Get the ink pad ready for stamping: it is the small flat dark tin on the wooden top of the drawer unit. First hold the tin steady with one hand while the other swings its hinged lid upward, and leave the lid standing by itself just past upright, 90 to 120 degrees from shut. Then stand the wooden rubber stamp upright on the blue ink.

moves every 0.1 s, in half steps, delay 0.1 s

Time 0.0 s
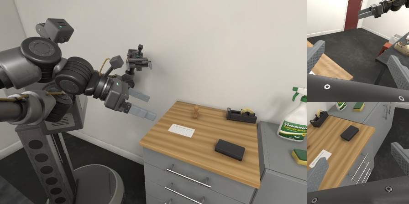C525 R500556358586550513516498401110e400528303 L484553465514507401401501486110e451601551

hold
R500496500 L500496500
R500486500e500488500 L500486500e500488500
R500472500e500472500 L500474500e500474500
R498460501e500460500 L498460501e500460500
R498452501e498454501 L498452501e503452501
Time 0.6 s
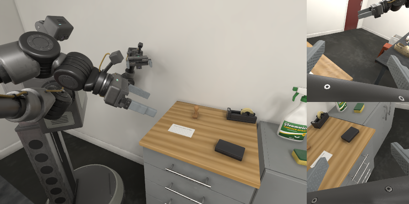C525 R500552358586550513516498401110e400526304 L484549465514507401401501486110e451598551

R500448500e497452504 L500446500e503448501
R500452500e498454501 L500452500e502454499
R500456500e500456500 L500456500e500456500
R500456500e502456499 L500456500e500456500
R500456500e502456499 L500456500e500456500
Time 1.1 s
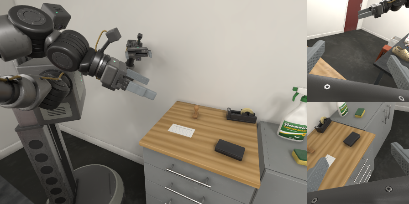C525 R500540358586550513516498401110e400514304 L484537465514507401401501486110e451586551

R498456501e500456500 L498456501e500456500
R498456501e500456500 L498456501e500458500
R500454500e500454500 L500454500e500454500
R500452500e500454500 L500452500e500454500
R500454500e500454500 L500454500e500454500
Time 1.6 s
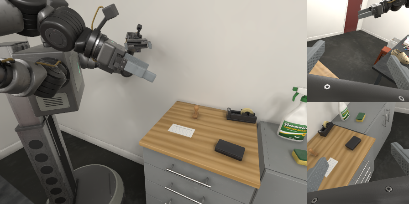C525 R500528358586550513516498401110e400502304 L484525465514507401401501486110e451574551

R500456500e500456500 L500456500e500456500
R500458500e502458499 L500458500e500458500
R500462500e502460499 L500462500e498460501
R500470500e504464496 L500470500e496468500
R499482503 L498482501
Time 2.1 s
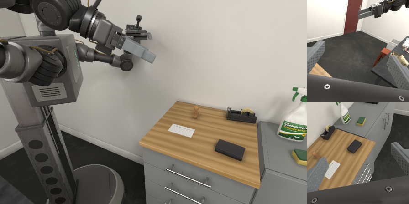C525 R500517358586550513516498401110e400491304 L484514465514507401401501486110e451563551

hold
R500498500
hold
hold
hold
R500498500
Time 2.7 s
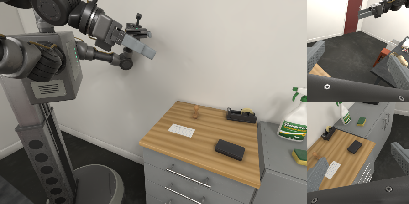C525 R500516358586550513516498401110e400489304 L484513465514507401401501486110e451561551

R505498497502502499500
R514500493506504499500
R527500487513506500500
R538502481520508499500e532536484
R548508476522510500500e544546481 L502500499
R559514471527514500500e552552483
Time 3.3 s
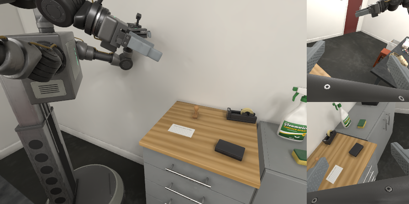C525 R505516356587548514512506401110e404493302 L484513465514507401401501486110e451561551

R571524467530518503500e559558484
R581536465531520505500e572570487
R588552466532520506500e580574494
R596570468532522511500e588576501
R598586478532524515500e597580510
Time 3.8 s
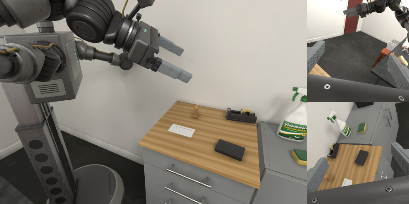C525 R523524347587547514498532405110e420509298 L484513465514507401401501486110e451560551

R599606489529524519500e602584521
R599622502526524521500e606588534
R596638517521524525500e611584543
R589644536516522528500e611578557
R580648554510520529500e611570572
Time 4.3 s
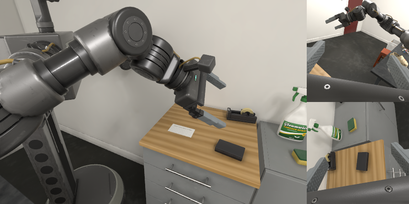C525 R548552345580559510472552419110e446530304 L484513465515507401401501485110e451560551

R569652568503518530500e608566583
R557644579496514529500e602558593
R544638590491512527500e599550605
R532624591486510525500e587542609
R524610593482508522500e579536615
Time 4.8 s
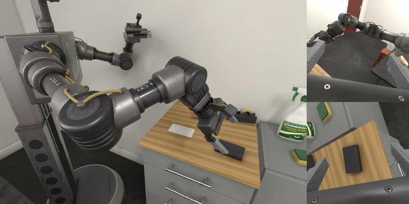C525 R566588362564577501449544426110e473545325 L484513465515507401401501485110e451560551

R517592590480504519500e570522615
R510578584477502516500
R506558575475502512500
R503544570475502508500
R501532560478500504500
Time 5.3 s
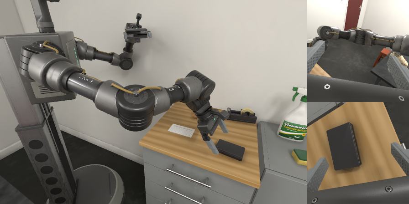C525 R570611384550585484440521422110e490552353 L484513465514507401401501486110e451560551

R501522551479498503500e523498578
R501512542481498503500e518492569
R501506533485500501500e514492560
R499504525488500499500
R500500518491500500500
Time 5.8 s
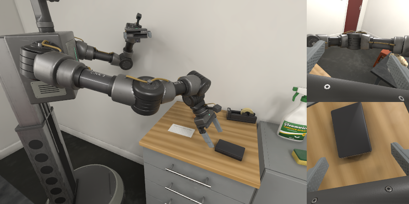C525 R571617396548582469440505420110e496552373 L484513465514507401401501486110e451560551

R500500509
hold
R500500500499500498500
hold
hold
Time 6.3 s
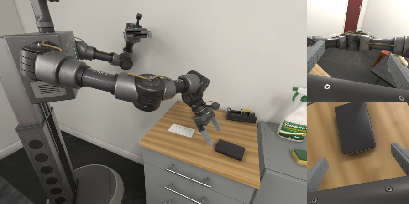C525 R571617399548581466440502420110e497551377 L484513465514507401401501486110e451560551

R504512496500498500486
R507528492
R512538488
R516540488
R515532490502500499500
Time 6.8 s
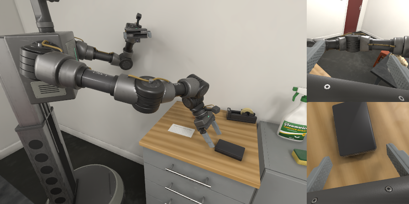C525 R572622397548581466441501419096e497553377 L484513465514507401401501486110e451560551

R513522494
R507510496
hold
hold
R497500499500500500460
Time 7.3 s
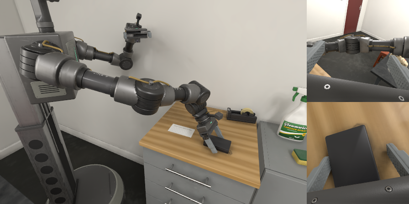C525 R575627396548581467441502419096e496555378 L484513465514507401401501486110e451560551

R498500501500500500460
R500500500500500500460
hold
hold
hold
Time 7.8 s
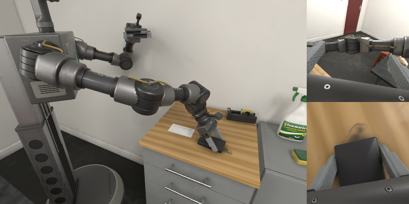C525 R575627396549581467441502419072e496555377 L484513465514507401401501486110e451560551

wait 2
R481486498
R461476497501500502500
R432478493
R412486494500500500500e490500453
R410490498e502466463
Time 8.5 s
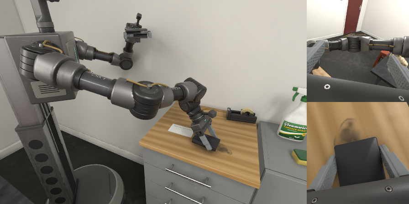C525 R565624395548581467441502419072e495556372 L484513465514507401401501486110e451560551

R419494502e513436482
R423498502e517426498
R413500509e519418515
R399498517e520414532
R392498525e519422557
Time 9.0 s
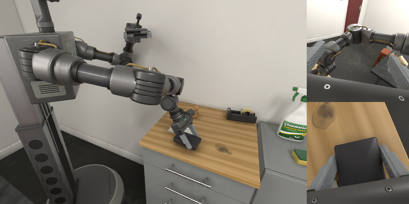C525 R544623397549581467442503419072e497542367 L484513465514507401401501486110e451560551

R391500532e515438580
R393502542e514448600
R400502550e507456617 Le500500500
R406504553e498462631
R417506552e488466638
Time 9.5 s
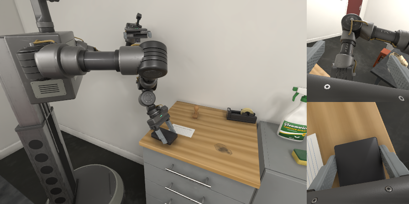C525 R518623407549581468441503419072e501527387 L484513465514507401401501486110e451560551

R439514539e483478615
R465520524499502503524e484490581
R487516511e491496540
Re497500513
hold
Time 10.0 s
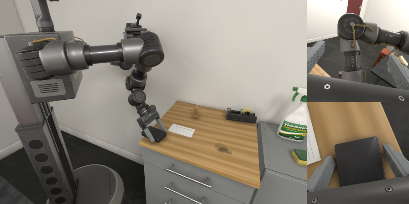C525 R507627415548581467441502420093e498522411 L484513465514507401401501486110e451560551

L499500498500500500486
R497500499 L503524487504494503500e495508512
R500496500 L509548473509486505500e487510524
R504480496501500502500 L514576462512480507500e485518519
R515460490504500504500 L515588454515476508500e488526499
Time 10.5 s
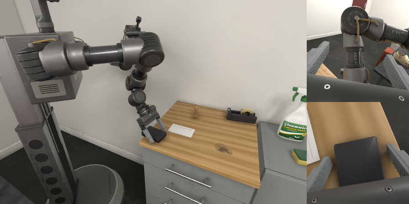C525 R507626415548581467441502419096e499522411 L485519461520511403402499479096e449561554

R530450479509500513500 L516600447516474510500
R546448466513500522500 L517600445516474510500
R557466458518500527500e501464335 L517600445516474510500
R561488456519498529500e494506334 L518602446518472509500
R554500460517498525500e489526365 L517602449518472509500
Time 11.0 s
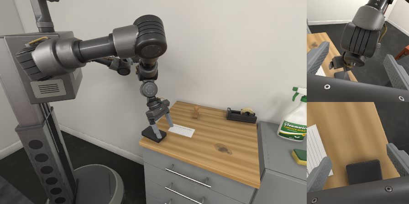C525 R517616407534591476440501420096e499510386 L489544448540527412410496458096e448570548

R542500468513498518500e488522412 L518600451516474510500
R523498484507500510500 L516600452516474510500
L515602453516472510500
R501498502 L515598453516472510500
L515600453516474510500
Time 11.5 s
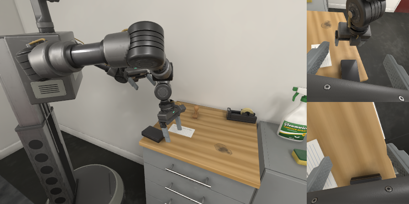C525 R525616402523596483441500419096e497514366 L494571435556542429422496437096e447580533

L515600453518476509500
L515604454515476508500
L517604458512478507500
R498500501 L519606466510482506500
L522602471506488504500
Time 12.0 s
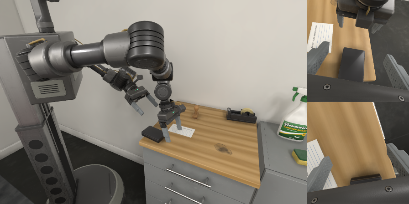C525 R525616402523596483441500419096e497514366 L498597423565555448437500422096e441590519

L525600479504492500500e499500503
L522584485
L517566489
L511534495
L504512500
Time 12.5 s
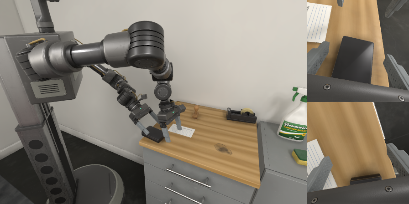C525 R525616402523596483441500419096e497514366 L502618418567557453441502419096e441590518

hold
hold
hold
R482500513 L482500513
R463500525 L464500527500502500500
R443498539500502500500 L444500541
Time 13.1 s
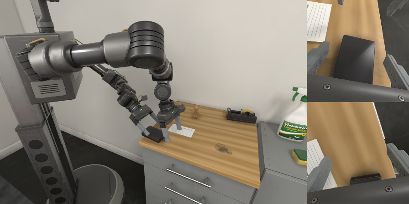C525 R524616402523596483441500420096e497514367 L502619419567557452441502420096e441590519

R435498545 L436498547500502500500
R439500544500502500500 L441500543
R453500532 L456500533500502500500
R475500517 L478500518
hold
